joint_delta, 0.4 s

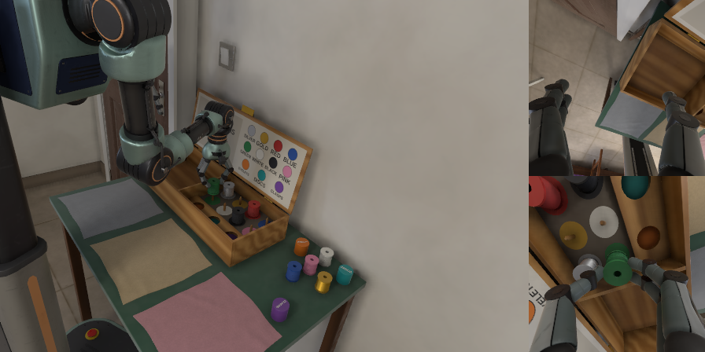R joints 6 -8 93 -8 -99 -139, 453 -191 123, 0 0 -100, -75 66 0, 32, tips 0 -25 145, 12 23 146, -12 24 146. L joints 30 -7 84 -7 -114 91, 559 189 258, 0 0 -100, 0 -100 0, 126, tips 0 75 145, 12 -74 147, -12 -74 147. Torso joints 880. Base. Camera -405 -691 736, 81 31 -50, 42 -90 13

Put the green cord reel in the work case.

R498502481502521503485t500510497i500493498m500492498 B500500500
